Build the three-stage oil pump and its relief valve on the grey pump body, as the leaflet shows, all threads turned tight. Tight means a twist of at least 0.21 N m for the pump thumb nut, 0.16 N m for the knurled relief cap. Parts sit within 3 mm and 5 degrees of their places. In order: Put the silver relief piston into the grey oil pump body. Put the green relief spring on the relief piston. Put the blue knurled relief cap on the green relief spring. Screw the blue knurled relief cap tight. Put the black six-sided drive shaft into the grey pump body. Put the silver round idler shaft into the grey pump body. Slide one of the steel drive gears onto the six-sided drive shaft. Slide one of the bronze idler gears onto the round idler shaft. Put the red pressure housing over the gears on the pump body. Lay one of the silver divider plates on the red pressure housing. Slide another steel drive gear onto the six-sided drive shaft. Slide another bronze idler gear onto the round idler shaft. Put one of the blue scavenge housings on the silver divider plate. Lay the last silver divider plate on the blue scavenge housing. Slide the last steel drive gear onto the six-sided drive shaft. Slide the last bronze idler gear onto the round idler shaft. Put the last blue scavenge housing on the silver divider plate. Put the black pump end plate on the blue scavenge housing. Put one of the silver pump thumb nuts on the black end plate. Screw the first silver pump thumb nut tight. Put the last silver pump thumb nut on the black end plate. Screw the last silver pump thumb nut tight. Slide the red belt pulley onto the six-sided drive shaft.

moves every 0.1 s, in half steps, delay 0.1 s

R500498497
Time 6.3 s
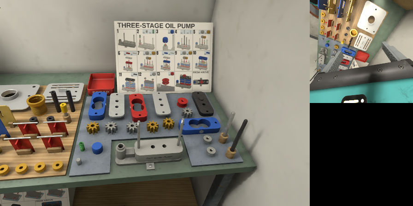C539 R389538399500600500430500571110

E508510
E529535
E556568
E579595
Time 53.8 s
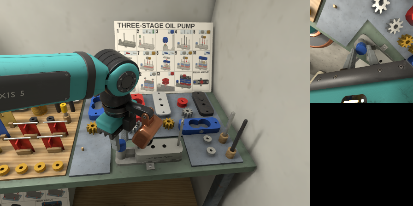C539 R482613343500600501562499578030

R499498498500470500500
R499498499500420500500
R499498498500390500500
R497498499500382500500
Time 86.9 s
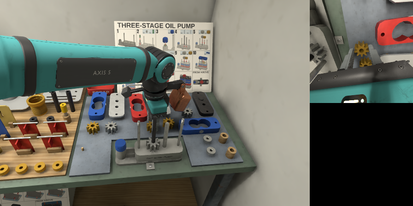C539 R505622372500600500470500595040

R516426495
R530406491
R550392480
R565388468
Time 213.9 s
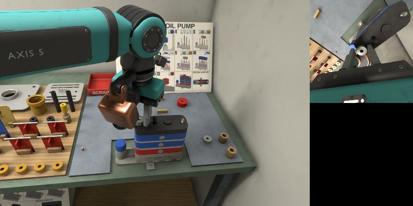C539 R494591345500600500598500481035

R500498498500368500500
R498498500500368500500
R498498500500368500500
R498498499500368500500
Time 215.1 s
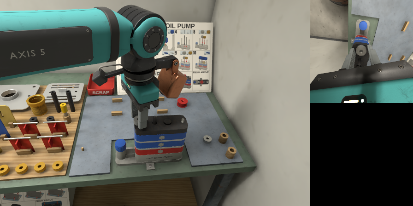C539 R495592345500600500436500577035

R498498499500368500500
R499498498500368500500
R499498498500368500500
R499498498500368500500
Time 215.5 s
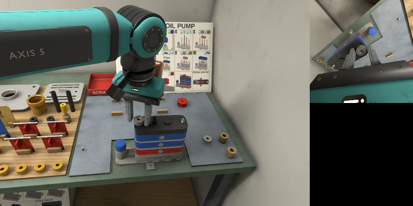C539 R495592345500600499400500496035

R498498500500368502500
R498498500500370502500
R498498499500370500500
R499498497500368500500
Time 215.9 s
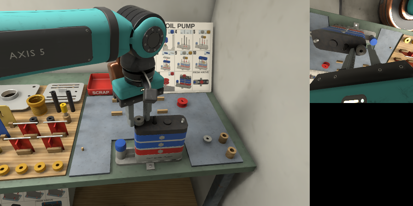C539 R495592345500600500427500432035

R499496499500368500500
R499498498500368500500
R499498498500368500500
R498498498500368500500
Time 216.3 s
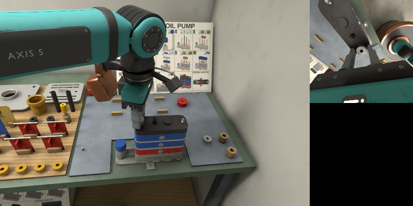C539 R495592345501600500500500400035

R498498500498396500500
R498498500498440500500
hold
hold
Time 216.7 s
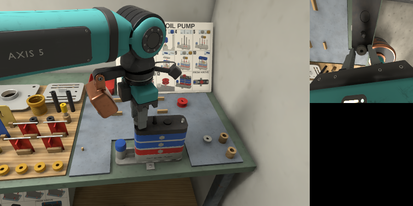C539 R495592345501600500546500411035

hold
R498498499500508500482
R498498499500546500500
R498498499502588501500
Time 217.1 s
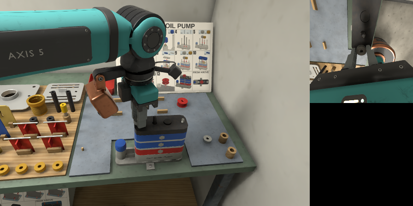C539 R495592345501600500538499408027

R498498499502620501500
R498498500502630500500
R498496500500630500500
R498496500500630500500
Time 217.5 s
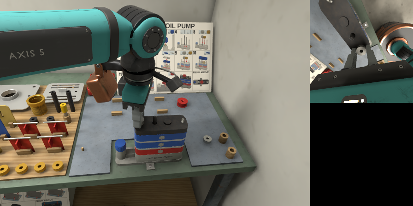C539 R495592345500600499464500407027

R497496499502630499500
R499496498502632499500
R499496499501630499500
R498496499501630498500
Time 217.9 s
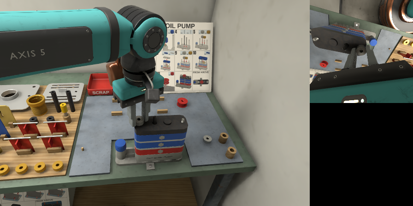C539 R495592345500600500408500462027

R498496499501630498500
R498496500500632498500
R498496498500632498500
R498496498500630498500
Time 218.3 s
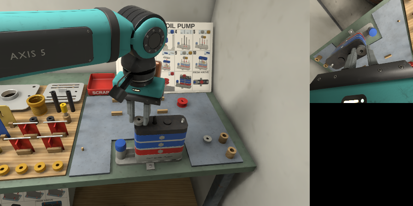C539 R495592345500600500413500550027

R497496499499630498500
R497496500500630500500
R499496499500632500500
R498496499500630500500
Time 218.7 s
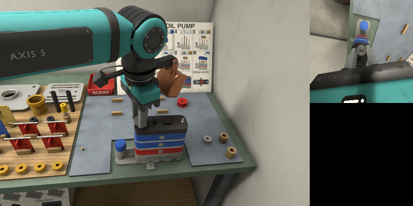C539 R495592345500600500466500594027

R498496499500630500500
R498496500500630500500
R498496500500632500500
R498496499500632500500
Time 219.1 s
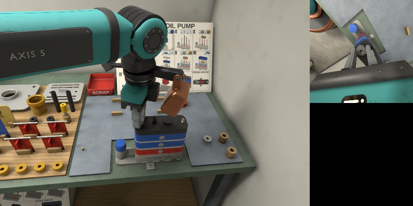C539 R495592345500600500545500589027

R497496499500630500500
R497496500500630500500
R497496500500630500500
R498496499500632500500
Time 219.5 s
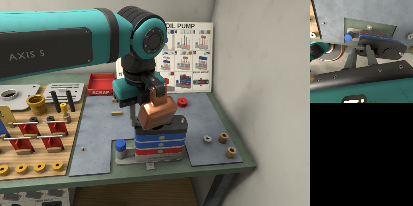C539 R495592345500600500596500529027

R498496499500630500500
R498496500500630500500
R498496500500612500500
R498496501500576500500
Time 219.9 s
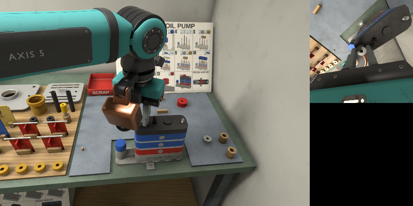C539 R495592345500600500588500453027

R497494499500518500510
R497494499500452500508
R497496500500400500500
R499498498500374500500
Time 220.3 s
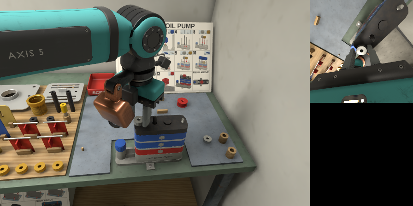C539 R494591345500600500594500466035

R499500498500366500500
R500498498500366500500
R498498500500366500500
R498498499500366500500
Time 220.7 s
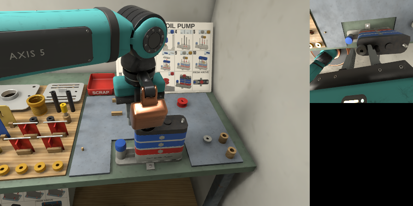C539 R495592345500600500589500546035

R498498499500366500500
R498498499501366498500
R499498498502366499500
R497498499500366500500
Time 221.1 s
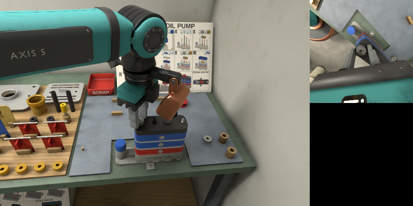C539 R495592345500600500526500597035

R498498499500366500500
R498498498500366500500
R498498498500366500500
R499496497500366500500
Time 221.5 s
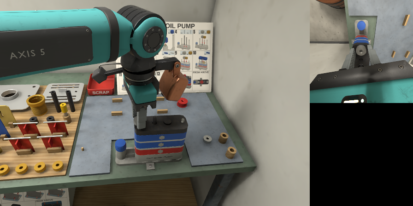C539 R494592345500600499438501578035

R500498500500366500500
R499498499501366501500
R499498498501366502500
R499498498500368500500
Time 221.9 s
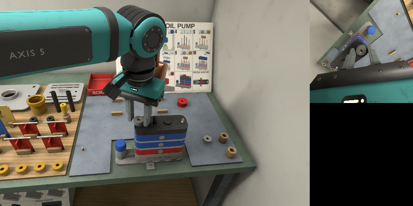C539 R495592345500600500400500507035

R498498498500368500500
R498498500500366500500
R498498500500386500500
R498498499500430500500
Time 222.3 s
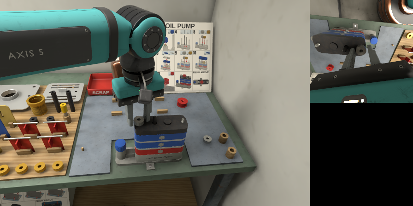C539 R495592345501600500423500436035

hold
hold
hold
R499496499500544500483
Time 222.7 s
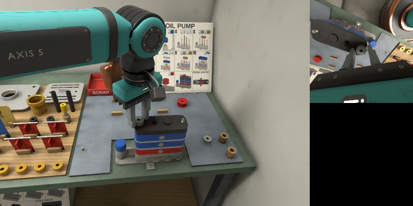C539 R494592345500600500427500431035

R499496499500586500500
R498498499500618500500
R498498499500626500500
R499498497500626500500
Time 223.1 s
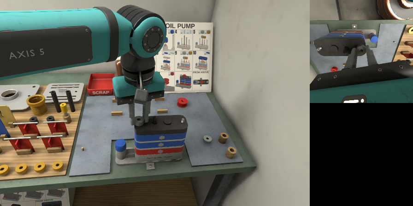C539 R495592345500600499401500485025

R498498498502626500500
R498498498502626500500
R498498499500626500500
R497498499500626500500
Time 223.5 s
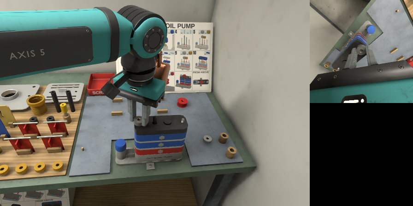C539 R495592345500600500419500559025

R496498498500626500500
R497498497500626500500
R497498498500626500500
R496498499500626500500
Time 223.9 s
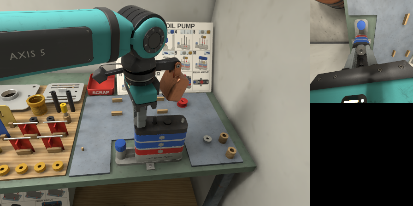C539 R495592345500600500484500599025

R496498499500624500500
R496496500500612500500
R496496499500598500500
R497496499500590500500
